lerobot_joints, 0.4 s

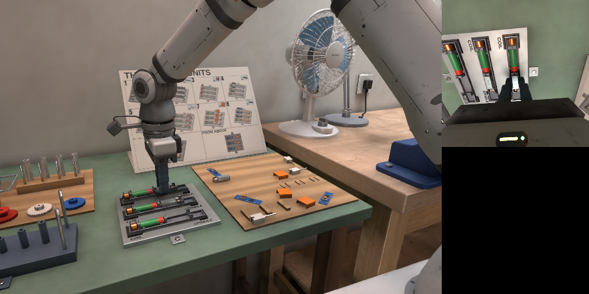R joints -38 33 96 0 51 -56, 504 343 873, 0 0 -100, 100 7 0, 16. Torso joints 417. Camera -95 420 1172, 89 -32 -33, -34 -94 0
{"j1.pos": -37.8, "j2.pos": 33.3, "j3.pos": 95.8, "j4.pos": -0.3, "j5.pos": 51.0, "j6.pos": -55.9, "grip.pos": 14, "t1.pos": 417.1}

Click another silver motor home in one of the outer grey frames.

{"j1.pos": -37.9, "j2.pos": 33.5, "j3.pos": 96.1, "j4.pos": -0.4, "j5.pos": 50.5, "j6.pos": -55.7, "grip.pos": 25, "t1.pos": 417.2}
